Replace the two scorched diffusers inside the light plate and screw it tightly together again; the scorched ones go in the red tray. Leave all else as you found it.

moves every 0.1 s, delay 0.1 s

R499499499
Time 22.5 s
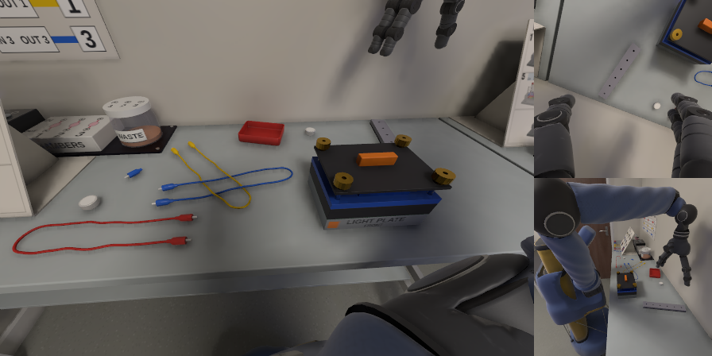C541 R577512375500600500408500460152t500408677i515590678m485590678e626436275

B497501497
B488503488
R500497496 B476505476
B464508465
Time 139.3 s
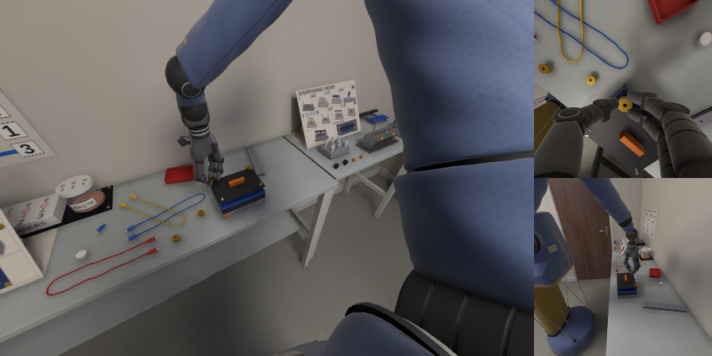C541 R450616384500600500520500598013t500482676i515516678m485518678e537462362

R500497499500482500500t500501500i500499500m500499500e500502502
R500497499500497500500t500499500i500501500m500501500e507509509
R500496499500502500500t500497500i500503500m500502500e508510510
R500496499500512500500t500497500i500504500m500504500e512515515
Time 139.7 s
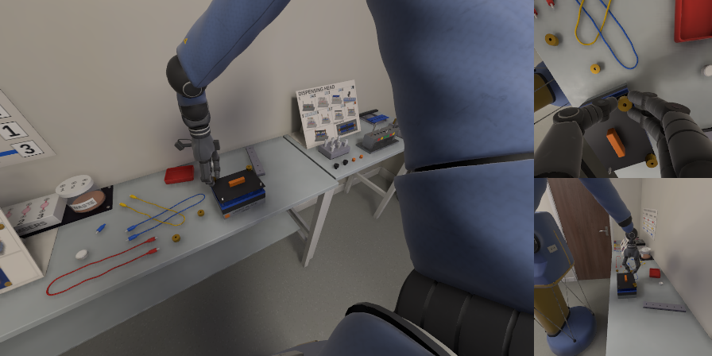C541 R450615384500600500495500600016t500480677i515517678m485519679e536461361

R498497498500531500500t500497500e514520518
R498499499500545500500t500498500
R498499500500548500500i500502500
R498499499500548500500t500499500i500502500e506515512
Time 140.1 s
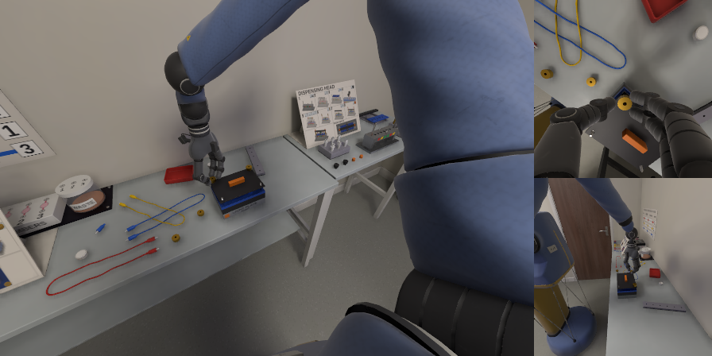C541 R450615384499600500545500589022t500477677i515521678m485522679e542467367

R499499499500549500500
R499499499500549500500
R500500499500549499500i500501500e504515511
R499499500500549499500
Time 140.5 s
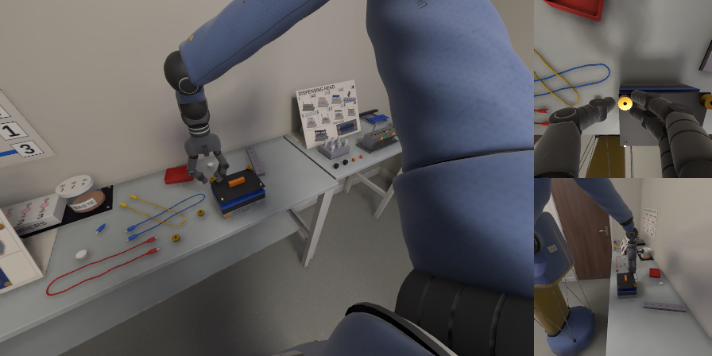C541 R450615384499600500594501534024t500476677i515522678m485523679e546474372

R499499500501548500500
R500499500501548500500e506514509
R500499499500549500500
R500499499500549500500e504514508
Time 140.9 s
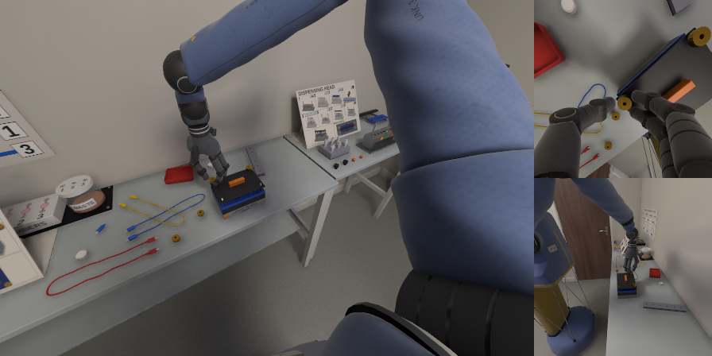C541 R450615385500600500592500461024t500476677i515523678m485523679e548480376

R500499500500548500500
R500499499500548500500
R500499499500547500500e504514507
R501499499500547500500
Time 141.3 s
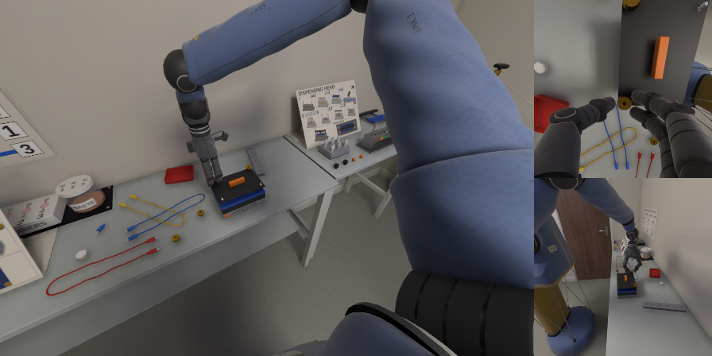C541 R450615385499600500541500409024t500476677i515523678m485523679e551486380

R501498498500547499500
R500498498500546499500e502512507
R500499499500546500500
R500499498500547500500e504512506
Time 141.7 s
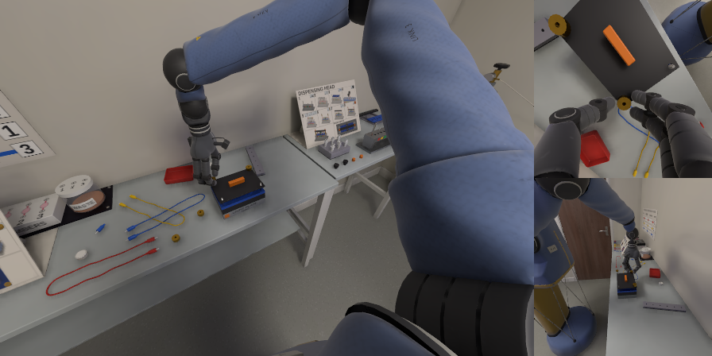C541 R450615385500600500471500404024t500476677i515523678m485523679e552491382

R501500498500547500500
R500499497500546500500
R501499497500546499500e502511505
R500499497500547499500
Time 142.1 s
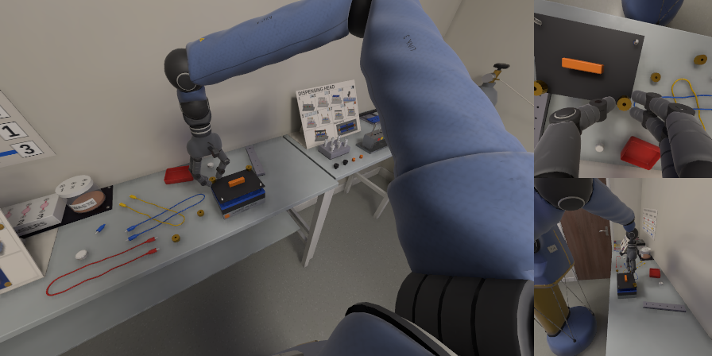C541 R451615385500600499415499448024t500476677i515523678m485523679e555496385

R499499497501547500500e502512505
R499499498501547500500
R500498498500547500500e502511504
R499499498500546500500
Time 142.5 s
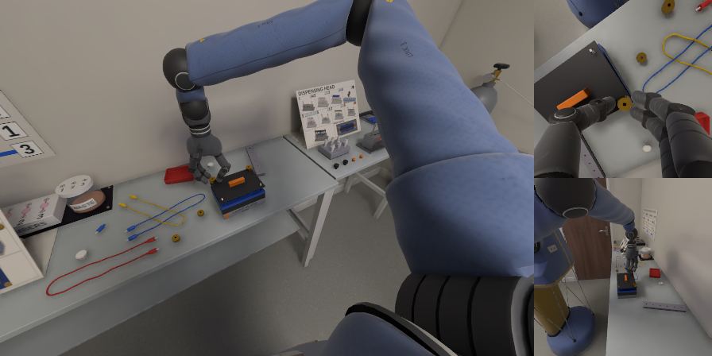C541 R451615384500600500402500518024t500476677i515523678m485523679e555500386

R499499497500546500500e501511504
R498499497500547500500
R498499498500545500500e501511504
R499499499500530500500
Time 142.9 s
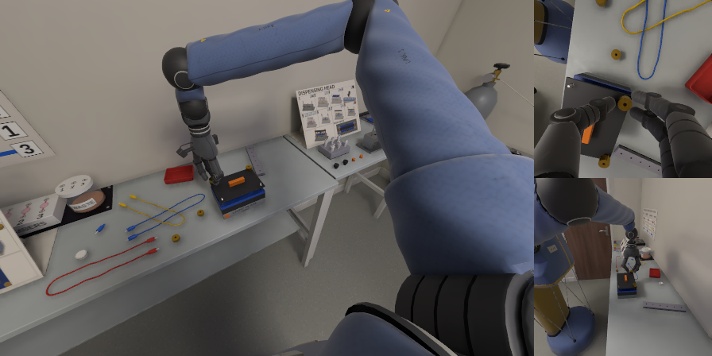C541 R450615384500600499438500578024t500476677i515523678m485523679e556504388

R499498498501511500500
R499499498501502500500
R499499498500500500500
Rt500503500i500498500m500496500
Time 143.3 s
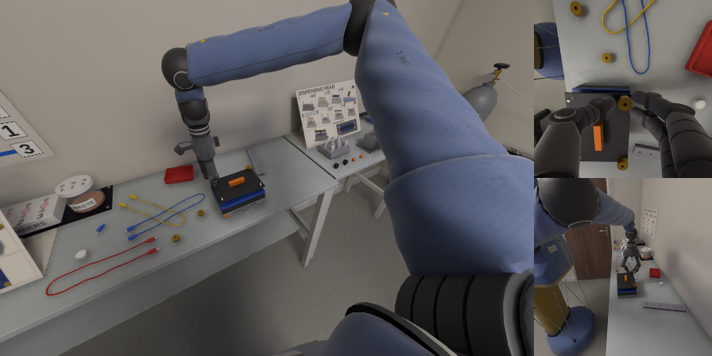C541 R450615384500600500454500589024t500476677i515523678m485523679e556506388

R500500499500499500500t500505500i500495500m500494500e500498499
R500502499500498500500t500505500e499494498
R499501499500497500500t500505500i500495500m500498499e499496499
Rt500501500i500495500
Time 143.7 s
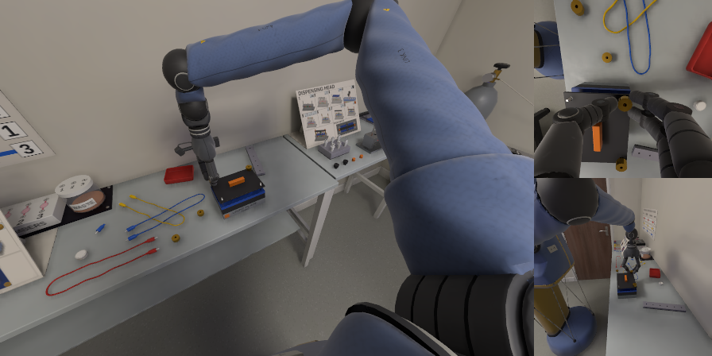C541 R450616384500600500452500588016t500480677i515519678m485519679e555504388

R500499499500498500500i500495500
R500499499500496500500t500503499i500499499m500497499
R500499499500482500500t500507497i500497498m500494498
R500499499500465500500t500510496i500496497m500493498e500494498
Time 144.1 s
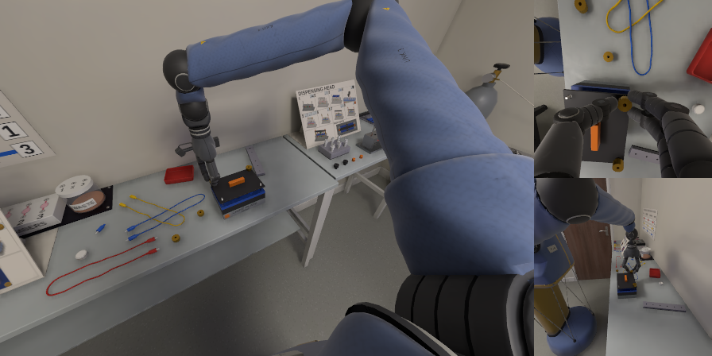C541 R450616384500600499445500584015t500480677i515517678m485519678e555504388

R500499499500456500500i500495498
R500498499500453500500t500510496i500494498m500493498e498491496
R500498500500453500500t500511496m500492497
R500499500500454500500i500494498
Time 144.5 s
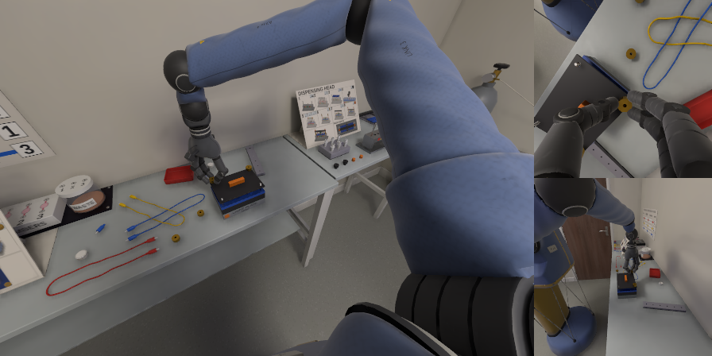C541 R451616384500600500405500531013t500482676i515516677m485518678e555500386

R499498500500454500500m500491497e498491496
R499498500500453500500
R499498500500453500500e497490496
R498498500500453500500
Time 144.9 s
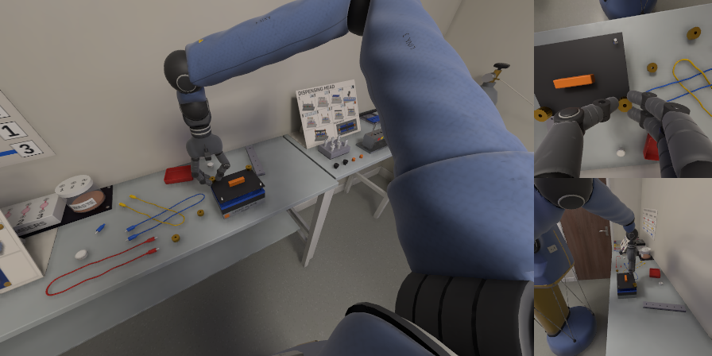C541 R451616385500600500408500460013t500482676i515516677m485518678e554495384

R498498499500454500500e496490495
R498498499500454500500
R498498499500453500500e496490495
R498498499500453500500
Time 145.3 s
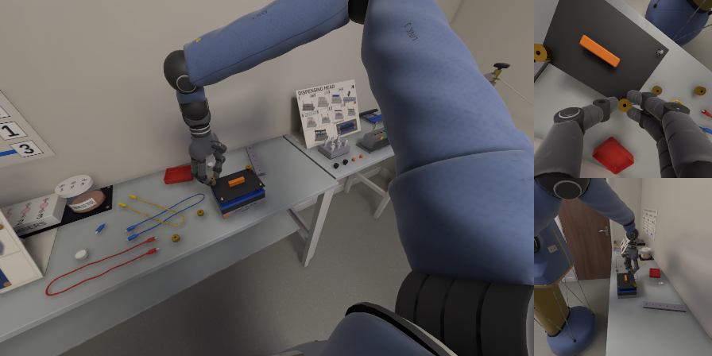C541 R451615385500600500457500410013t500481676i515516677m485517678e552490382

R498498499500453500500e495489495
R498498498500453500500
R498498498500453500500e495489494
R498498498500452501500
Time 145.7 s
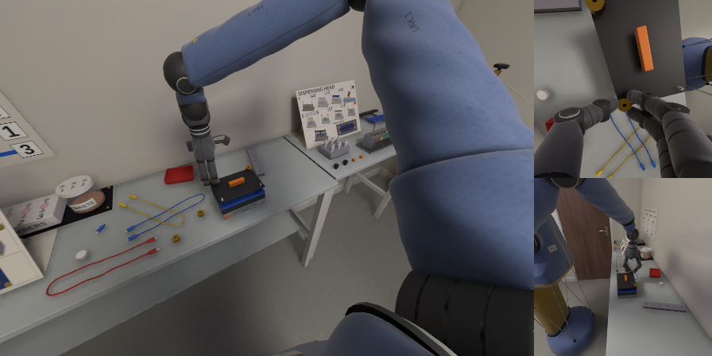C541 R450616385501600500528500404013t500481676i515516677m485517678e550485379

R498498497500452501500e495489493
R498498497500452500500
R498498497501451500500
R499498497500451500500e493488492
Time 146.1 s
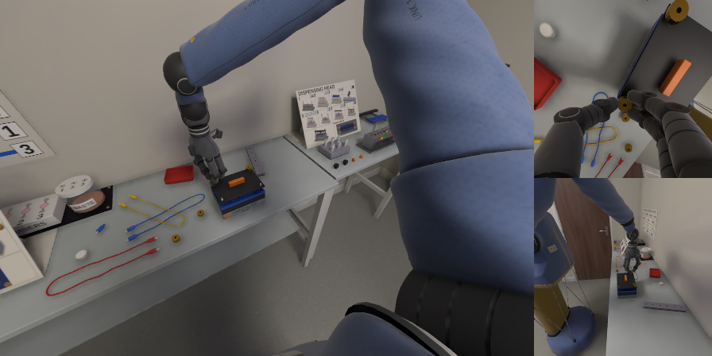C541 R450616385500600500586500448013t500482676i515516677m485518678e547479375

R499498497500451500500
R499498497500451500500
R500498497500452500500e493488491
R500498497500452500500
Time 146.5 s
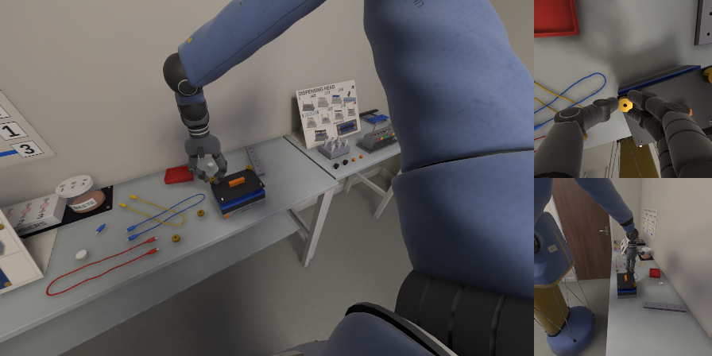C541 R449616385500600500598500521013t500482676i515516677m485518678e544474372

R500498497500451500500
R501498498500451500500e492488490
R501498498500452500500
R501498498500452500500
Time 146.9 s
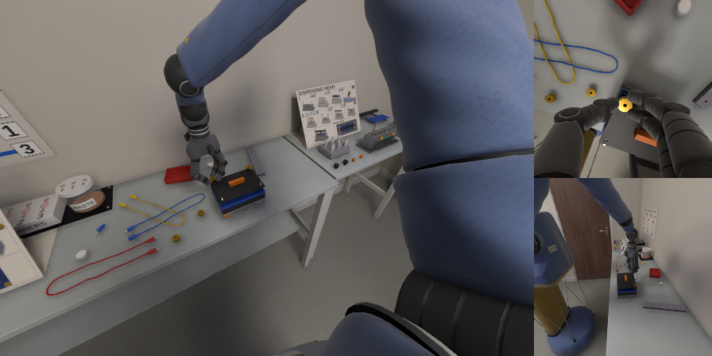C541 R450616384500600500557500582013t500482676i515516677m485518678e540467367

R501498499500451500500e491488489
R501498499500459500500t500507498i500496499m500495499
R500498499500480500500t500501500i500499500m500499500e499501500
Rt500499500i500501500m500501500
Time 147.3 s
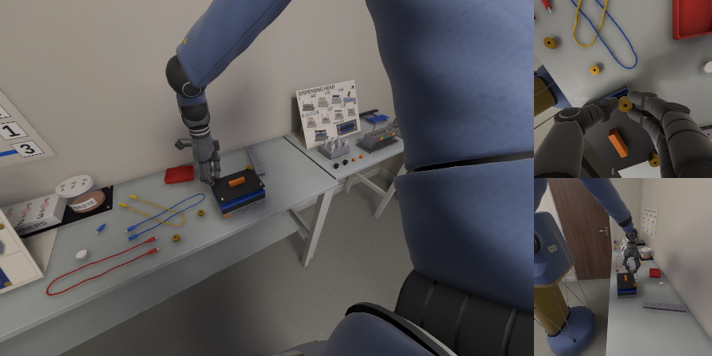C541 R450616384500600500499500600013t500482676i515516677m485518678e536461362

R500497500500502500500t500498500i500503500m500502500e504505506
R499496499500510500500t500497500i500504500m500504500
R499497498500529500500t500497499i500504500m500504500
R499498499500544500500m500502500
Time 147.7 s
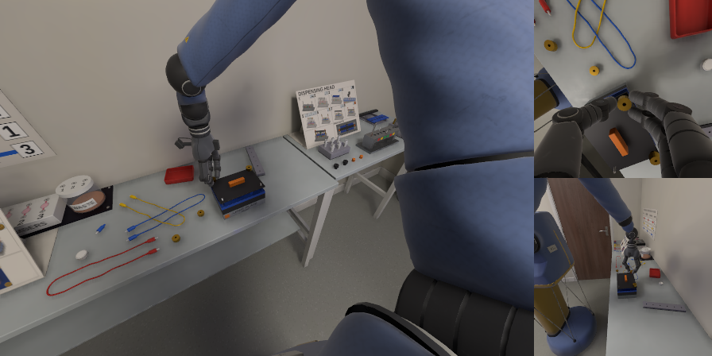C541 R450615384500600500508500600019t500478677i515519678m485521678e539463363

R499499500500548500500i500502500e507515512
R498499499500548500500t500499500
R498499499500549500500i500501500
R499499499500549499500t500499500i500501500e506516512
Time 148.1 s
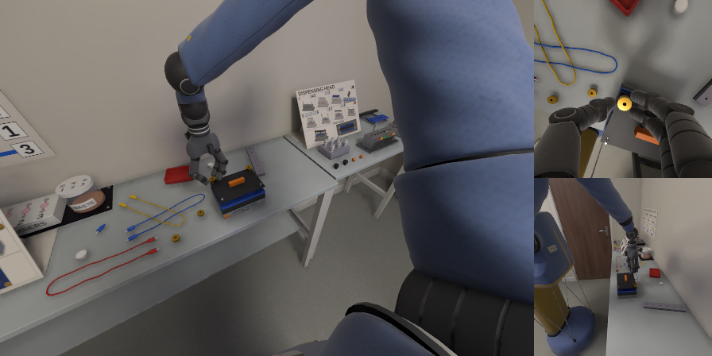C541 R450615384499600500566501575023t500476676i515522678m485522678e542469368

R499499499500549499500m500501500
R499499499501549500500e505515510
R500499500501548500500
R500499500500548500500
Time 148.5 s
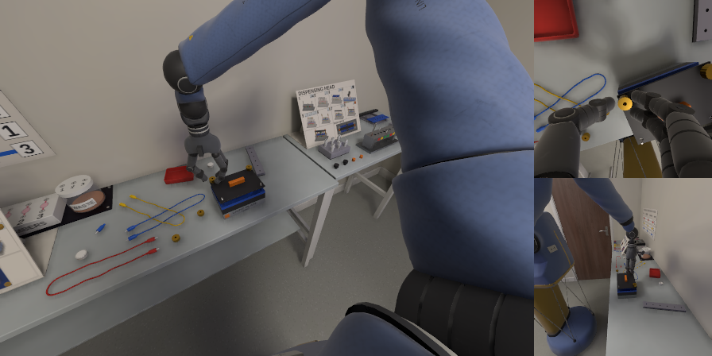C541 R450614385500600500600500499025t500476676i515522678m485523678e546475373

R500499500500549500500e505515510
R500499500500549500500
R500499499500549500500e504514508
R500499499500548500500
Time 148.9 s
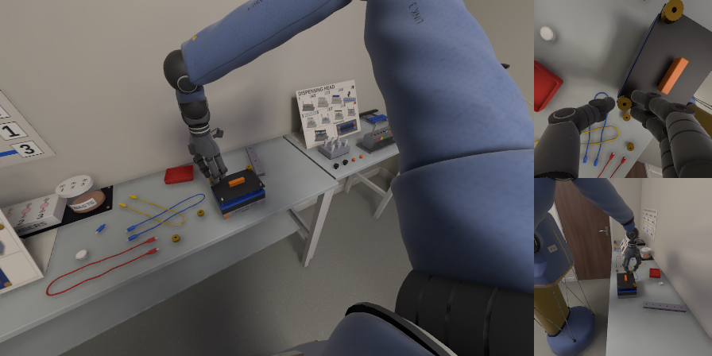C541 R450615385499600500572500431025t500476676i515523678m485523678e549481377

R500499499500547499500
R500499499500546499500e503513508
R500499498500546500500
R501499498501547500500e505513507
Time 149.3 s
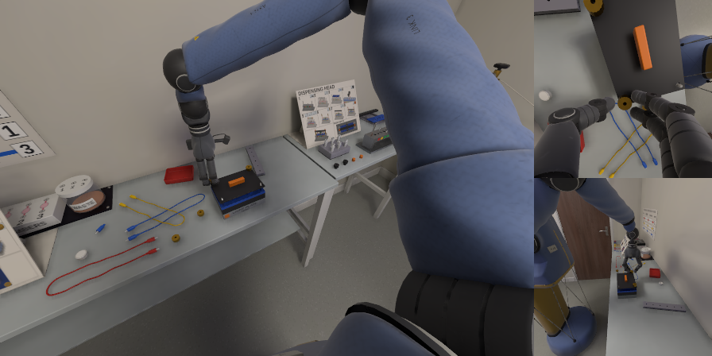C541 R450615385500600500508500400025t500476676i515523678m485523678e551487380

R501499498501547500500
R501499498500546500500e503513506
R500499498500546500500
R500498498500547500500e503513506
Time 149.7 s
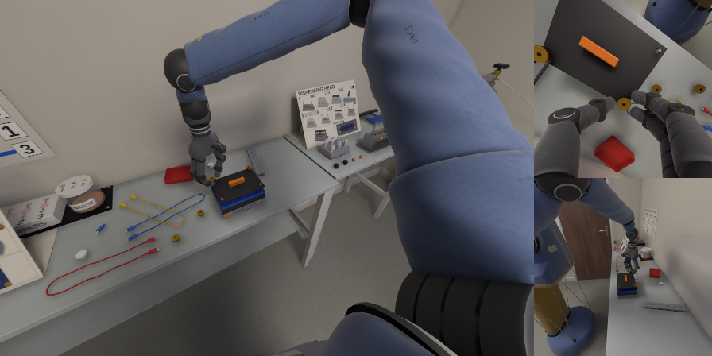C541 R451615385500600500440500420025t500476676i515523678m485523678e553492383

R500499497500547500500
R500499497500546500500e502512505
R499499498500546500500
R499499498500547500500e502512505
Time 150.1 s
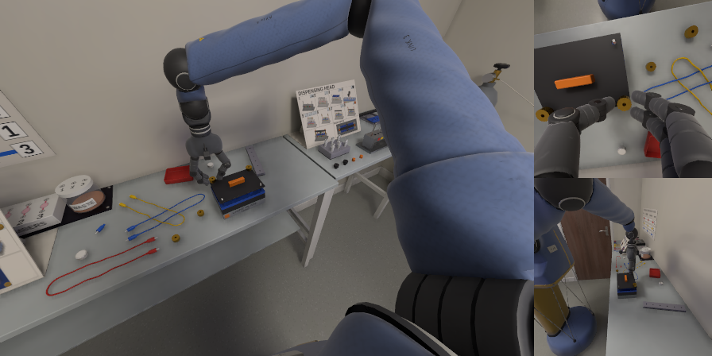C541 R451614385500600500402500480025t500476676i515523678m485523678e554496385

R499499497500547500500
R499499497500546500500e502512505
R499499498500546500500
R499499498500547500500e501511504
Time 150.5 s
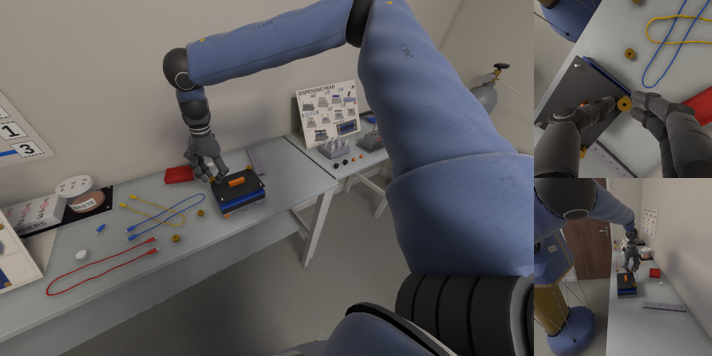C541 R451615384500600500413500549025t500476676i515523678m485523678e555501387

R499499498500546500500
R498498498500532500500
R499499498500513500500
hold
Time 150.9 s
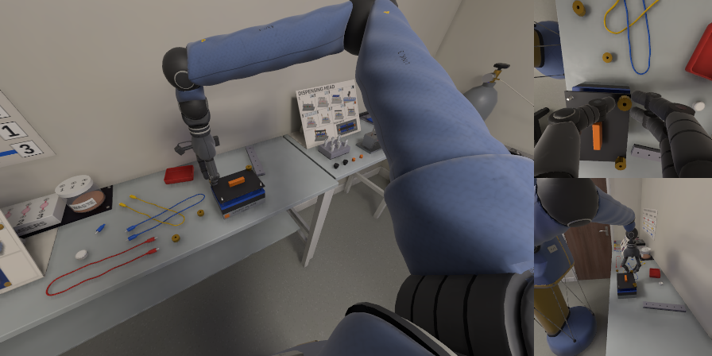C541 R450615384500600499453500588025t500476676i515523678m485523678e556505388

hold
R500500499t500501500i500499500m500498499e498495498
R500502499501498500500t500504500i500496500m500494499e497492497
R499501498501497500500m500495500e498491497
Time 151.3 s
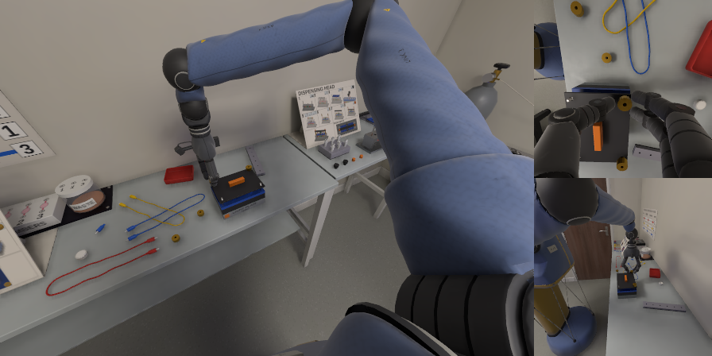C541 R450615384500600500453500588024t500476676i515522678m485523678e555504388

R499500498500497500500t500504500i500496500m500496500e499492497
R500499499500498500500t500504500i500495500m500501500e500495498
R500499499500495500500t500504500e501498499
R500499499500479500500t500499500i500495500e500497499
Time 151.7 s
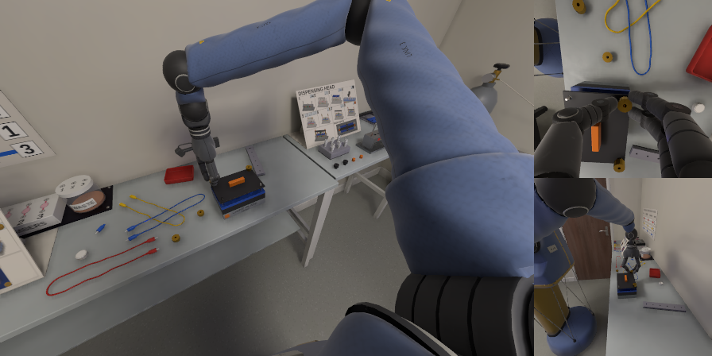C541 R450616384500600500449500586016t500480677i515517678m485520678e555500386

R500499499500462500500t500502499i500499499m500496499
R500498500500455500500t500506497i500496498m500493498e499491496
R501498500500453500500t500511496i500494497m500491498
R500498500500453500500t500511496i500493497
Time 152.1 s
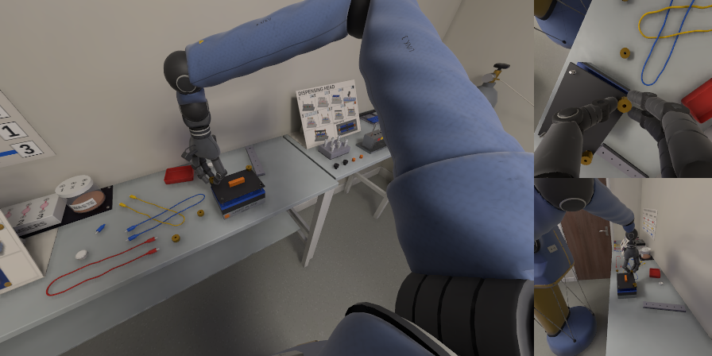C541 R451616384500600500410500545014t500481676i515516678m485518678e554497385

R500498500500454500500e497491496
R499498500500454500500
R499498500500455500500
R499498500500457500500e498499499
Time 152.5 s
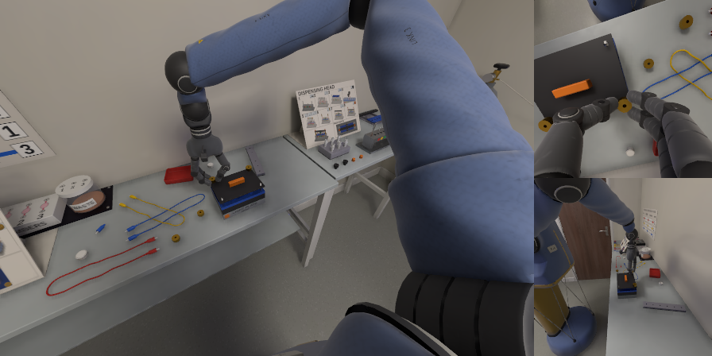C541 R451616385500600500403500475013t500481676i515515677m485518678e553493383

R498498500500456500500
R498498500501454500500
R498498499501454500500e495490495
R498498499500454500500
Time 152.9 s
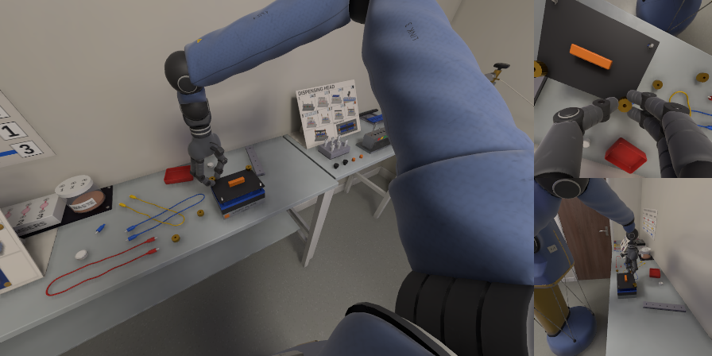C541 R451616385500600500442500419013t500481676i515515677m485518678e552490382

R497498499500453500500e494489494
R498498499500452500500
R497498498500452500500
R497498498500452500500e493488493
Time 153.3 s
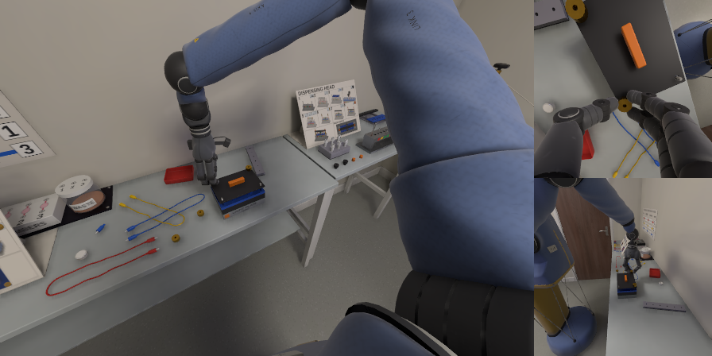C541 R450616385500600500511500401013t500481676i515515677m485518678e550484379

R497498498500451500500
R498498497501451500500
R498498497500451500500e494488492
R498498497500451500500
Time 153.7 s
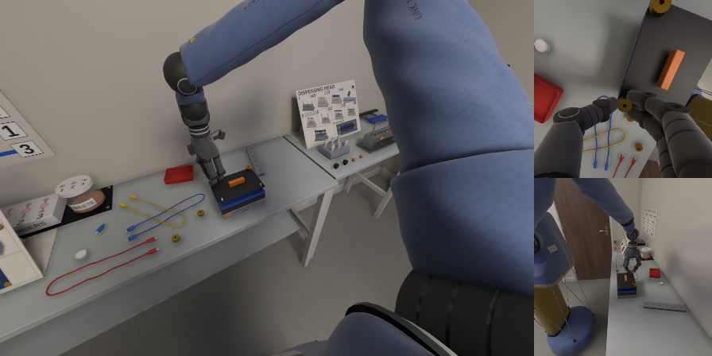C541 R450616385500600500576500435013t500482676i515516677m485518678e547479375

R498498497500452500500e493488492
R499498497500452500500
R499498496500451500500e493488491
R500498496500451500500e493487490
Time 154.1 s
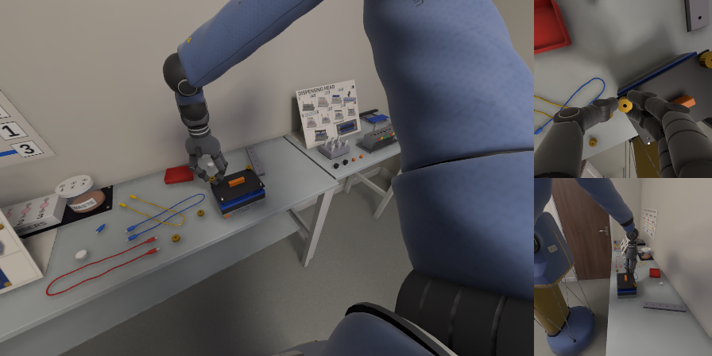C541 R449616385500600500600500504013t500482676i515516677m485518678e543473371

R500498497500451500500e493488491
R500498497500451500500
R501498497500452500500i500494498m500492497e492488490
R501498498500452500500
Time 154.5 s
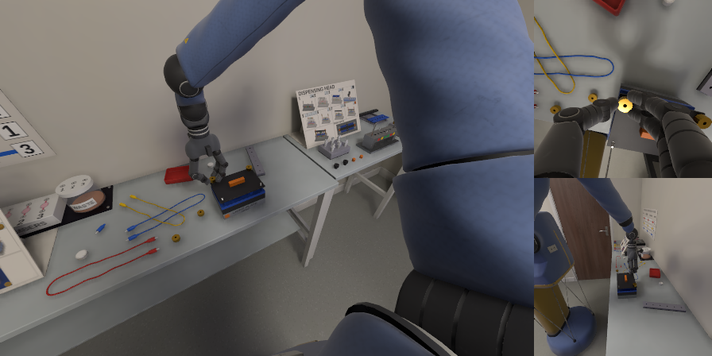C541 R450616384500600500570500572013t500482676i515516677m485518678e540467366

R501497498500452500500
R501498498500451500500e490489489
R501498499500461500500t500505498i500497499m500496498
R500497499500482500500t500501500i500499500m500499500e500502501
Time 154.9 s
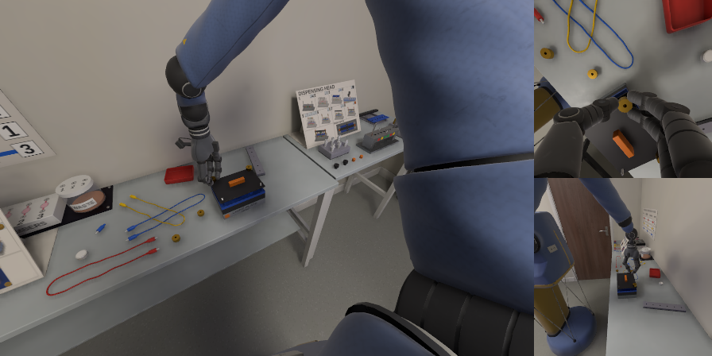C541 R450616384500600500504500600013t500482676i515516677m485518678e535461361

R500497499500497500500t500499500i500501500m500501500e507509509
R500496499500502500500t500497500i500503500m500502500e508510510
R500496499500512500500t500496500i500504500m500504500e512515515
R498497499500531500500e513520518
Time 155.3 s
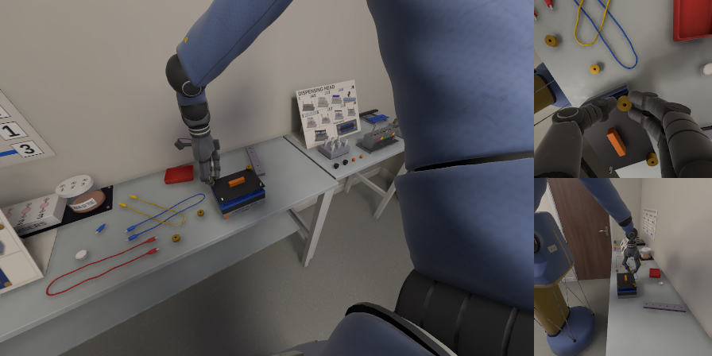C541 R450615384500600500499500600018t500479676i515518678m485520678e537462362

R498499499500544500500m500502500
R498499499500548500500i500502500
R499499499500549500500t500499500i500502500e506515512
R499499499500549500500
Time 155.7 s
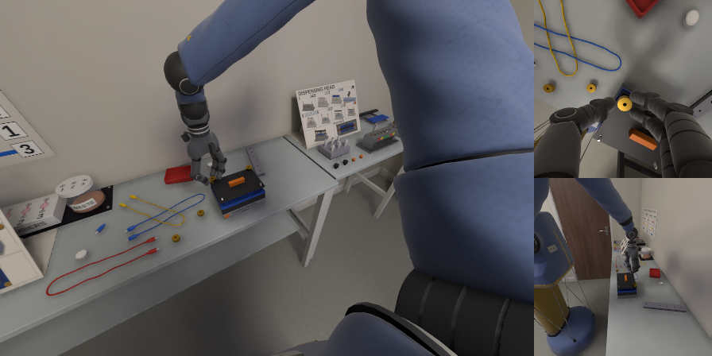C541 R450615384499600500561501579023t500477677i515521678m485523678e543469369

R498499499500549500500
R500500500500549499500i500501500e505516511
R500499500500548499500
R499499499501549500500
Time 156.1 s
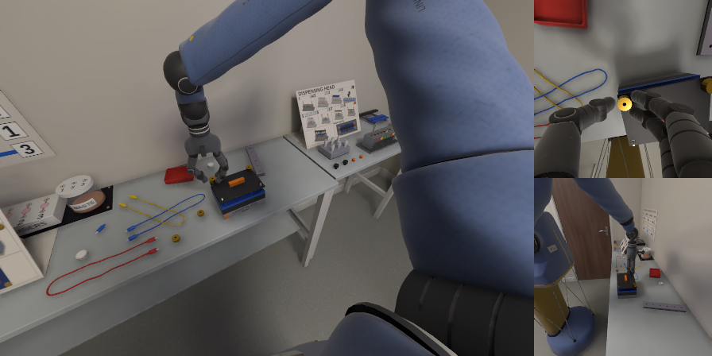C541 R450615385500600500599500516024t500476677i515523678m485523678e546475373

R499499500501549500500e505514509
R500499500500549500500
R500498499500549500500
R500499499500548500500e505514508
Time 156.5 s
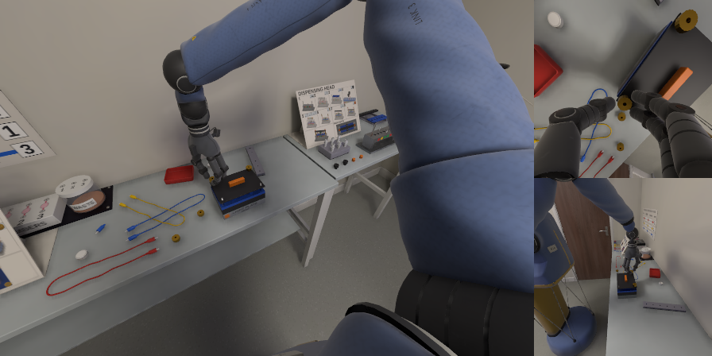C541 R450615385500600500582500443024t500476677i515523678m485523678e549481377

R500499499500547500500
R501499499500547500500
R501499499500547500500e503514507
R501499499500546499500
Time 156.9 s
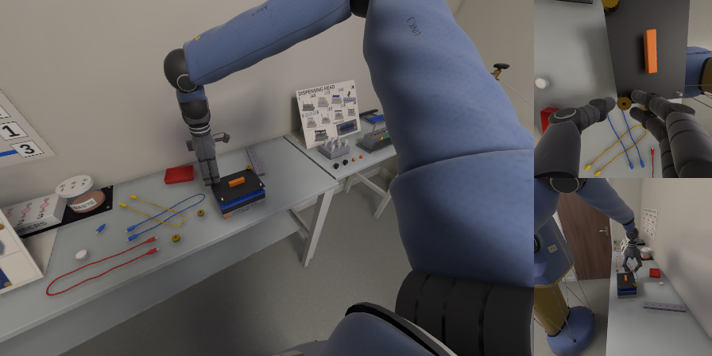C541 R450615385500600500523500403024t500476677i515523678m485523678e552488380

R500498498500546499500e502512506
R500500498500547500500
R500499498501547500500e504513506
R501499498500546500500
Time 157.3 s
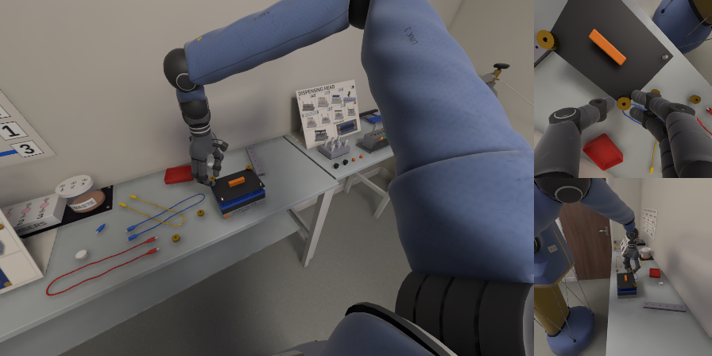C541 R451615385500600500453500412024t500476677i515523678m485523678e553492383

R500499497500546500500e502511505
R500499498500547500500
R499498497500547500500
R500499498500546499500e501512505
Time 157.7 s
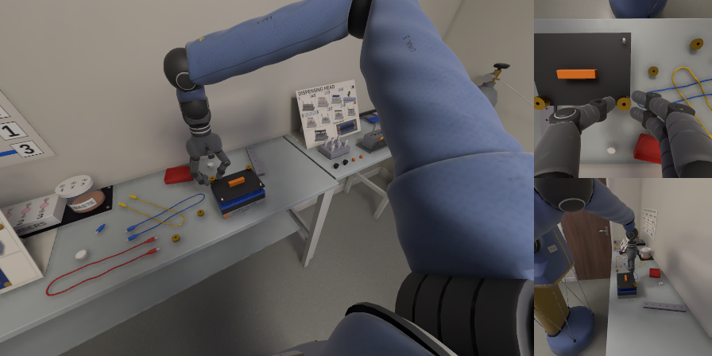C541 R451615385500600500406500465024t500476677i515523678m485523678e555497385

R499499498500546500500
R499499497500547500500e501510504
R499499497500547500500
R499499497500546500500
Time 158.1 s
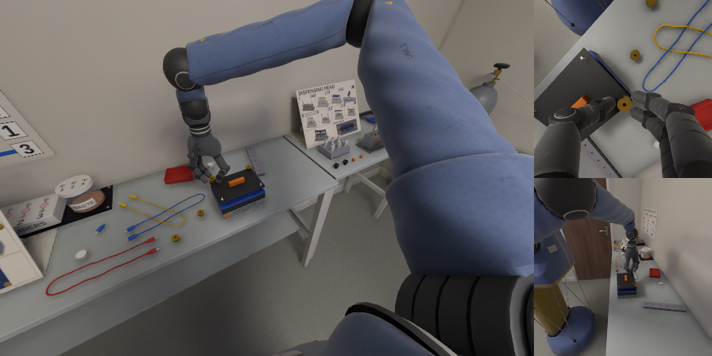C541 R451615384500600500407500536024t500476677i515523678m485523678e555501387

R499499498500546500500e501511504
R499499498500545500500
R499499498501531500500
hold
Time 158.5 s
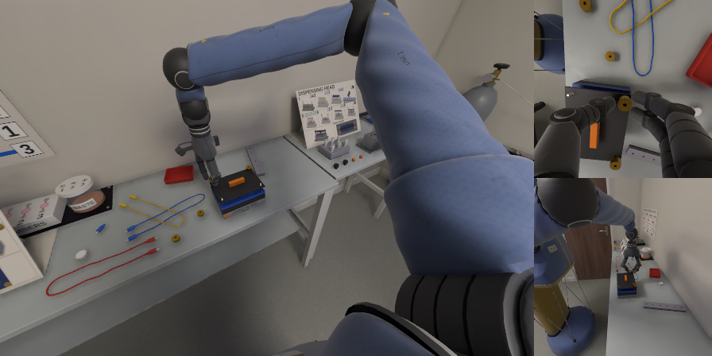C541 R451615384500600499449500586024t500476677i515523678m485523678e556506388

R499498498500502500500
hold
hold
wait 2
R499501499500499500500t500505500i500495500m500495500e498496498
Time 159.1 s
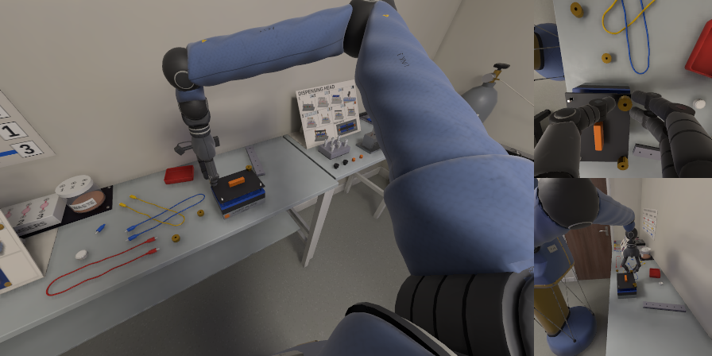C541 R450615384500600500454500589024t500476677i515523678m485523678e556507389

R499502499500498500500e498492497
R500500499500497500500t500505500m500495500
R500499499500497500500t500505500i500495500m500499500
R500499499500498500500t500500499i500495500
